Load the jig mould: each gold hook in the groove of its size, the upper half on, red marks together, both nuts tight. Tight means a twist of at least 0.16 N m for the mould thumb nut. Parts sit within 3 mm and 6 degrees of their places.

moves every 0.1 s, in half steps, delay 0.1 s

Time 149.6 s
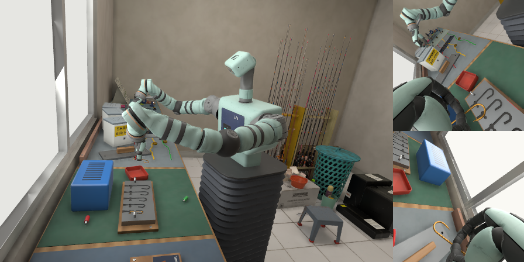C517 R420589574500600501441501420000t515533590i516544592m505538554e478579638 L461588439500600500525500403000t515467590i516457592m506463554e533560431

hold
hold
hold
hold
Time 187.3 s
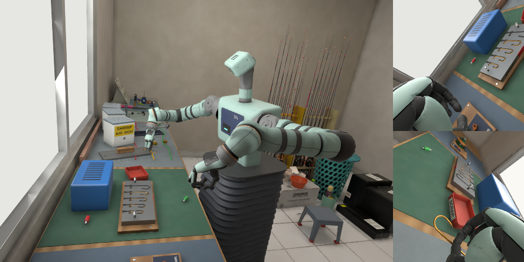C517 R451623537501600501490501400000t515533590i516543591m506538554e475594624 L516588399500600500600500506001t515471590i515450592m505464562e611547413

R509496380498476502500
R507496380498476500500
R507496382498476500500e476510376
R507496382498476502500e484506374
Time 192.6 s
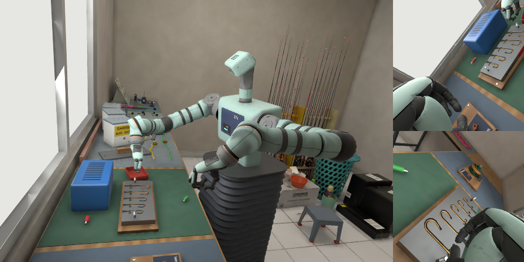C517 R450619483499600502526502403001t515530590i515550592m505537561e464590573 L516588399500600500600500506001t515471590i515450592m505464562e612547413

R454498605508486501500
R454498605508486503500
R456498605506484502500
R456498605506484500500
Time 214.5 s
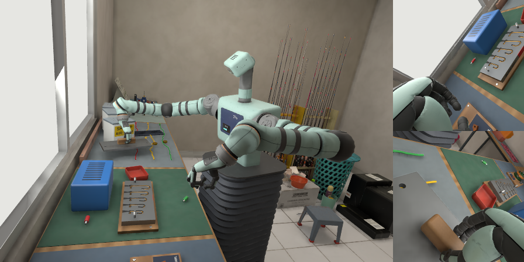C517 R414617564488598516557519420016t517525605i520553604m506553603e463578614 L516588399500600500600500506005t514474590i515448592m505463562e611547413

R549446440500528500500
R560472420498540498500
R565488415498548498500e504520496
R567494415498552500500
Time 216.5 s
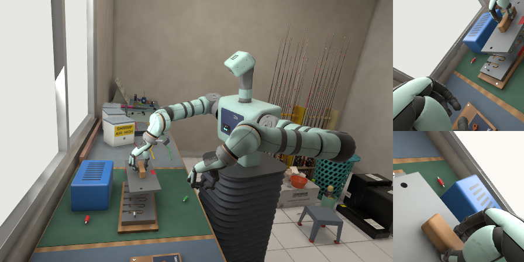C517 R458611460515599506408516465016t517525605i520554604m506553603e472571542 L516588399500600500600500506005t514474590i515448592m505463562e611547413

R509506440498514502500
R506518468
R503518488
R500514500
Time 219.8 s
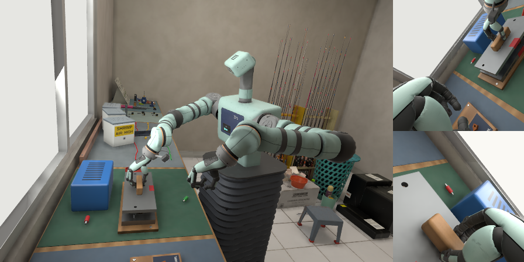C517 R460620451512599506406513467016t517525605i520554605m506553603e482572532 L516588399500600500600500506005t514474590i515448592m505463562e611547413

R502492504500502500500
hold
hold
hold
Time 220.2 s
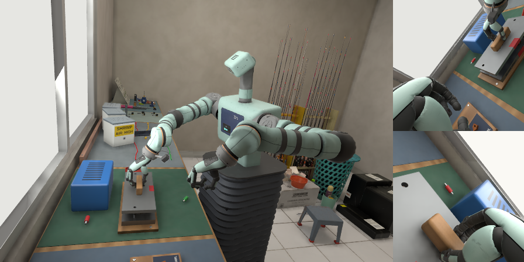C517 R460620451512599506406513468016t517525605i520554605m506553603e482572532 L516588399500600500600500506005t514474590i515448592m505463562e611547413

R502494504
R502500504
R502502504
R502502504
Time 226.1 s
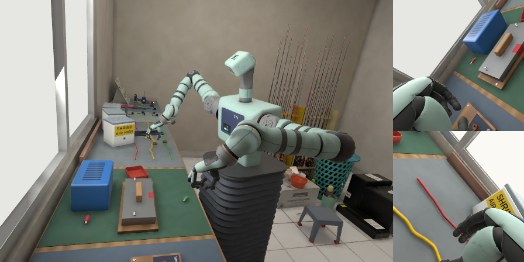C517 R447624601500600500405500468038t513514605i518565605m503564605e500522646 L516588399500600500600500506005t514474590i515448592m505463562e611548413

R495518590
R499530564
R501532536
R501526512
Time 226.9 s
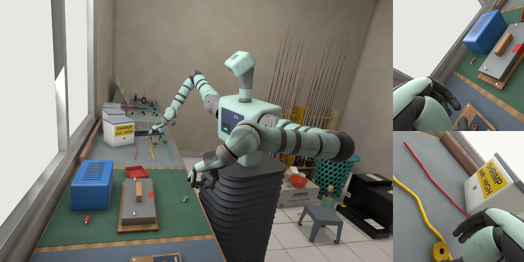C517 R446632618500600500405500468038t513514605i518565605m503564605e501527650 L516588399500600500600500506005t514474590i515448592m505463562e611548413

hold
Rt499497500i499504501m500497499
Rt499490501i498511501m500484490
Rt500482500i497519500m501477476
Rt500479499i496519498m502477465
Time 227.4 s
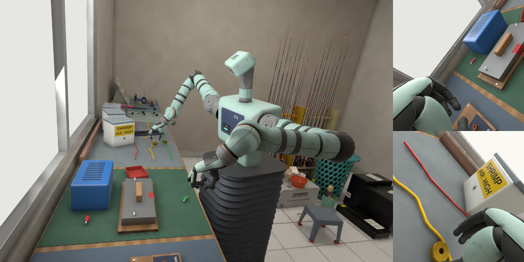C517 R446632619500600500405500468042t512508605i517572606m503554599e501527650 L516588399500600500600500506005t514474590i515448592m505463562e611548413

Rm502488470
Ri498506498m501496482
hold
Rm500500497
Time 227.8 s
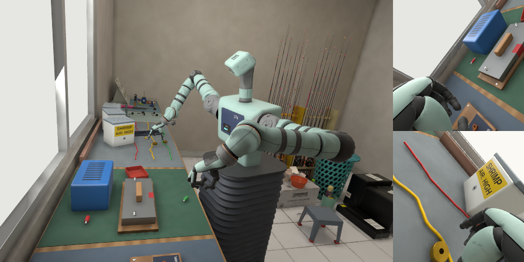C517 R446632619500600500405500468060t512490603i513589604m505537564e501527650 L516588399500600500600500506005t514474590i515448592m505463562e611548413

R502500500t500506501i500498501
R502510498t500512501i500492501
R502522498t500515501i500489502
R502526498t500512500i500489500
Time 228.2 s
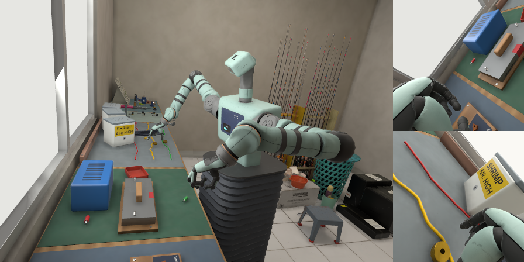C517 R446633618500600500405500468049t513498605i513583605m505537562e500529650 L516588399500600500600500506005t514474590i515448592m505463562e611548413

R502524498t500510500i500488500
R502518500t500506500i500490500
R502512502t500507499i500496500
Rt501519497i501485499m500500498
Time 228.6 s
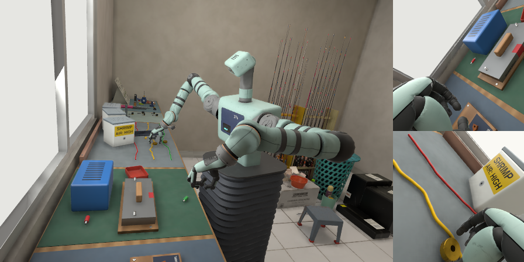C517 R446639618500600500405500468031t513510605i513570605m505537562e497533651 L516588399500600500600500506005t514474590i515448592m505463562e611548413

Rt500502500i500496500m500499500
Rt500495501i500501500m500500501
Ri499506500m500500501
hold
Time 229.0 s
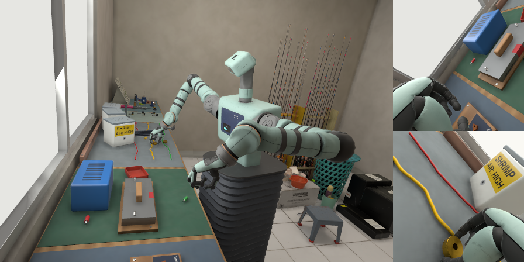C517 R446639618500600500405500468024t513514605i513566605m505536562e497533651 L516588399500600500600500506005t514474590i515448592m505463562e611548413

hold
R502500500
R502500498
hold
hold
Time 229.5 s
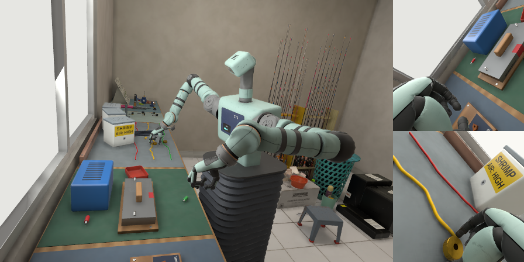C517 R446639618500600500405500468029t512511605i512568605m505537563e497533651 L516588399500600500600500506005t514474590i515448592m505463562e611548413

hold
Rt501506500i500495500
hold
Ri500495500
R502500500500500500500t500506500i500495500
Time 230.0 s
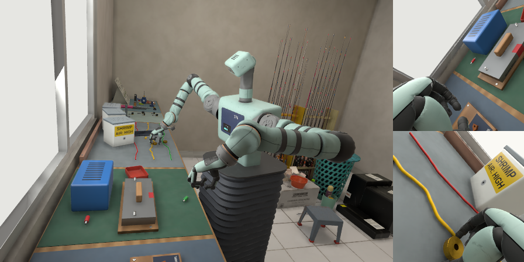C517 R446639618500600500405500468023t513514605i513563605m505537563e497533651 L516588399500600500600500506005t514474590i515448592m505463562e611548413

Ri500495500
Rt500506499i500495500
Rt500506499i500495500
R500500502t500506500i500495500
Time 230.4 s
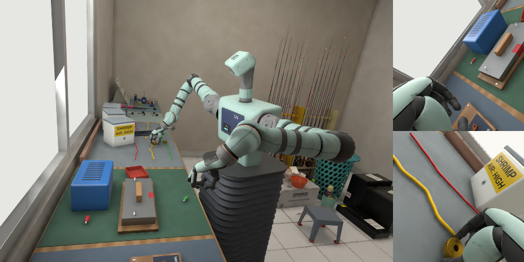C517 R446639618500600500405500468016t512519604i512559605m505536562e497533651 L516588399500600500600500506005t514474590i515448592m505463562e611548413

Rt500499500i500494500
R502500502t501502499i501496499
Rt501508498i501491498m500500498
Rt501514496i502487496m500500497
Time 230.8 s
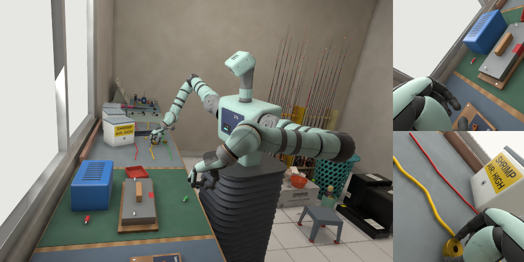C517 R446639618500600500405500468014t513520604i513557605m505537562e497533651 L516588399500600500600500506005t514474590i515448592m505463562e611548413

hold
Rt501513497i502486496m500500497
hold
Rm500500497
hold
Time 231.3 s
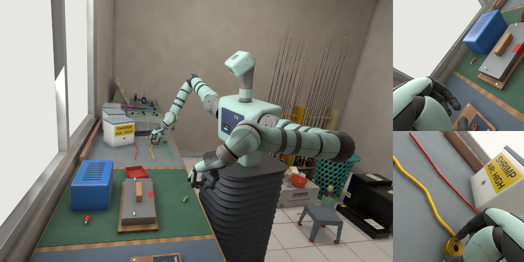C517 R446639618500600500405500468013t512521604i513557605m505537558e497533651 L516588399500600500600500506005t514474590i515448592m505463562e611548413

R502494502
R502484502m500500497
R502466500
R502448496
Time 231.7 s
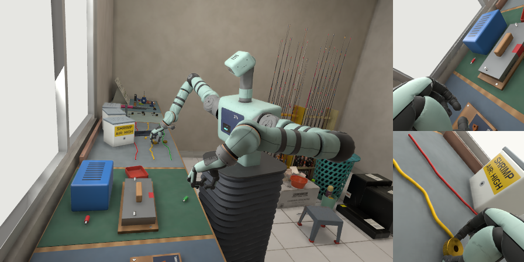C517 R446636618500600500405500468013t512521604i513557605m506537555e499530651 L516588399500600500600500506005t514474590i515448592m505463562e611548413

R502432480
R502422452m500501499
R502426424
R503440406
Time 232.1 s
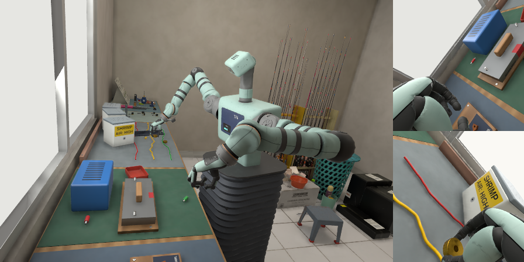C517 R446621607500600501405500468013t512521604i513557605m505537553e502519646 L516588399500600500600500506005t514474590i515448592m505463562e611548413

R502450398498494500500
R502452394498484500500e479508490
R502456396498470500500
R502464402498456500500
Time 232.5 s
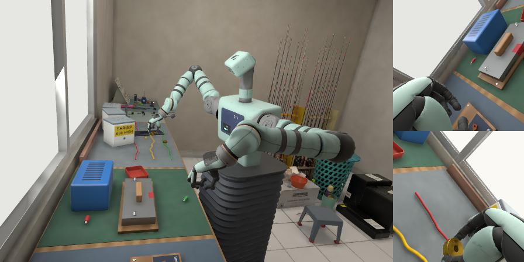C517 R446611584500600501410501457013t512521604i513557605m505538553e498520643 L516588399500600500600500506005t514474590i515448592m505463562e611548413

R501472410498452500500
R498478422496456500500
R499482432496460500500e460682547
R502486426496456500500
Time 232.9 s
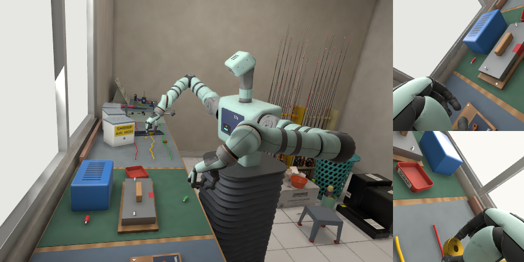C517 R446606567501600501429501430013t512521604i513557605m505538553e490544650 L516588399500600500600500506005t514474590i515448592m505463562e611548413

R503488406498448500500
R504492398498446500500
R506496398498446502500
R506500400500446502500
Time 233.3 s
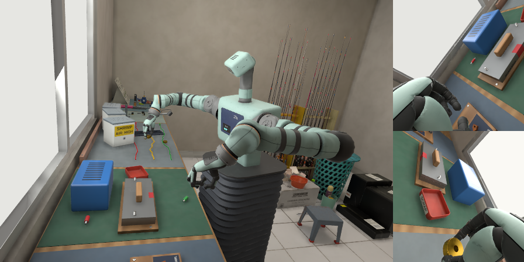C517 R447605545501600500463500407013t512521604i513557605m505538553e475569637 L516588399500600500600500506005t514474590i515448592m505463562e611548413

R505502404500448502500
R505506406498448500500
R505510406498448500500
R505512406498448500500
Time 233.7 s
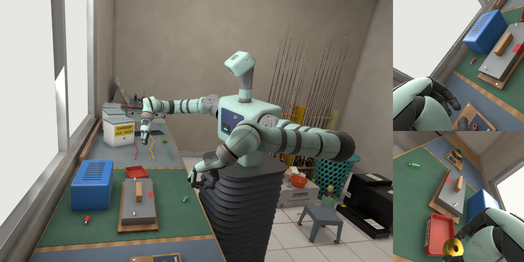C517 R448607523501600501503501400013t512521604i513557605m505538553e464579615 L516588399500600500600500506005t514474590i515448592m505463562e611547413

R505512406498448502500e477530382
R506512402498450502500
R504512396500456502500
R504514394500474502500
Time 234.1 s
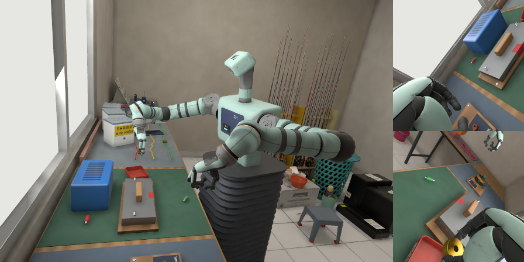C517 R449611501501600501541501409013t512521604i513557605m505538553e460583588 L516588399500600500600500506005t514474590i515448592m505463562e611547413

R506514396498490500500
R505514412
R501516430
R499520458
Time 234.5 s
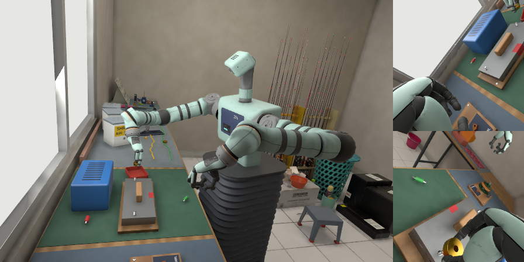C517 R450615480501600501546500411013t512521604i513557605m505538553e463582566 L516588399500600500600500506005t514474590i515448592m505463562e611547413

R499522486
R498514502
hold
R500498504500502502500
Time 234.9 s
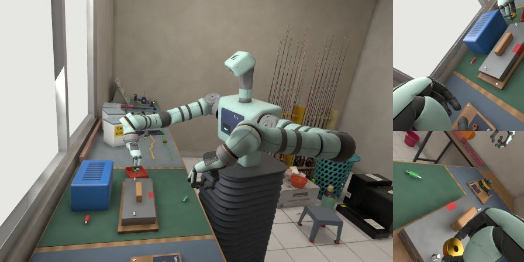C517 R450619478501600500545500411013t512521604i513557605m505538553e464583564 L516588399500600500600500506005t514474590i515448592m505463562e611547413

hold
hold
hold
hold
R500496506
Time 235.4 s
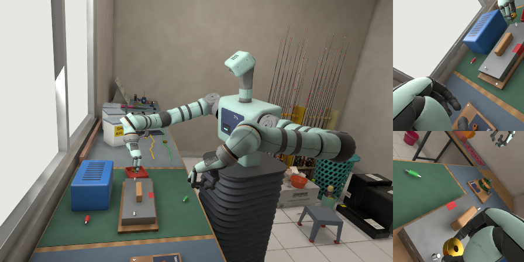C517 R450619477500600501544501410013t512521604i513557605m505538553e464583564 L516588399500600500600500506005t514474590i515448592m505463562e611547413

R500496506
hold
hold
R502512504
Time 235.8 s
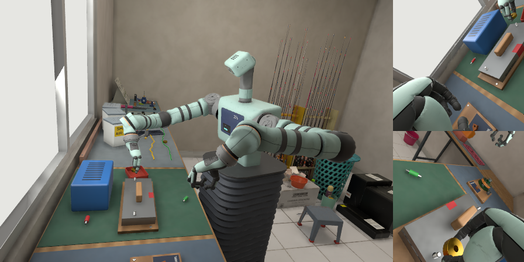C517 R450619478500600501544501410013t512521604i513557605m505538553e464583564 L516588399500600500600500506005t514474590i515448592m505463562e611547413

R504524506
R504524506
R504516504
R502508504
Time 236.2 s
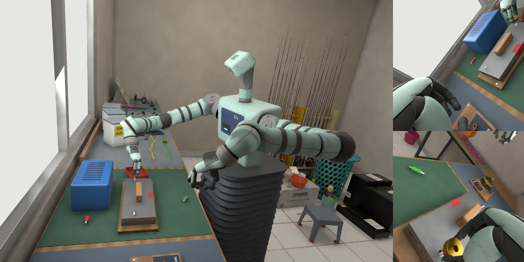C517 R450624478500600501544501410013t512521604i513557605m505538553e465586565 L516588399500600500600500506005t514474590i515448592m505463562e611547413

hold
hold
R502496502
hold
hold
R502496502
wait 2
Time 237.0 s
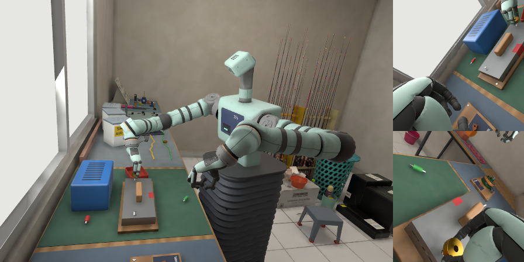C517 R450624478500600501544501410013t512521604i513557605m505538553e465587565 L516588399500600500600500506005t514474590i515448592m505463562e611547413

R502498502
R502500502
R502504502
R502506502
R502506504
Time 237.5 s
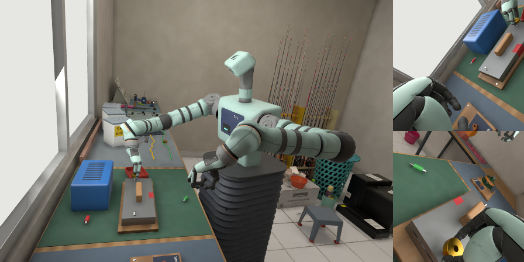C517 R450626478500600501544501410013t512521604i513557605m505538553e465587565 L516588399500600500600500506005t514474590i515448592m505463562e611547413

R502506504
R502504504
R502502504
Rt503513497
